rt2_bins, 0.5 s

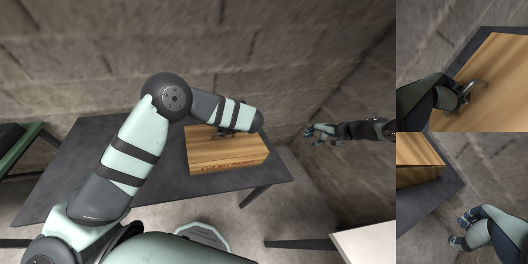R 595 -379 154, 1 -1 -100, 91 40 0, 30, tips 13 18 104, 18 61 105, 3 60 105, -11 61 102. L 539 -9 143, -4 -1 -100, -90 -43 4, 0, tips 12 -37 103, 17 -43 105, 3 -37 104, -11 -42 102. Base. Camera 130 16 623, 63 16 -76, 25 -97 0

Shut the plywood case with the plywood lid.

0 128 128 128 128 128 128 158 128 128 128 128 128 128 128 128 128 128 128 128 126 125 125 129 125 128 255 128 128 128 128 128 128 128 128 127 128 128 128 128 128 128
